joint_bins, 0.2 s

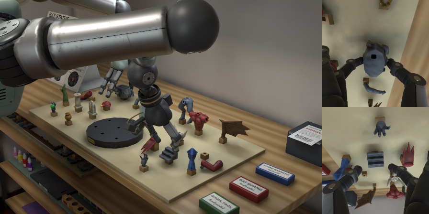R joints 112 56 -123 135 -66 -21 74, 458 -251 82, 34 0 -94, 0 100 0, 54, tips 0 -37 145, 23 102 130, 0 35 146, -23 102 130. L joints 101 18 -127 59 -65 26 -46, 673 223 57, 0 0 -100, 100 1 0, 44, tips 0 32 144, 23 -93 137, 0 -30 146, -23 -93 137. Torso joints 712. Base. Camera -264 -1044 638, 61 69 -39, 75 -66 0

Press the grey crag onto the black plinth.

128 128 128 128 128 128 128 110 128 128 128 128 128 128 128 128 128 128 128 128 128 128 128 128 128 128 128 59 128 128 128 128 131 130 128 128 128 128 131 130 128 128 128 128
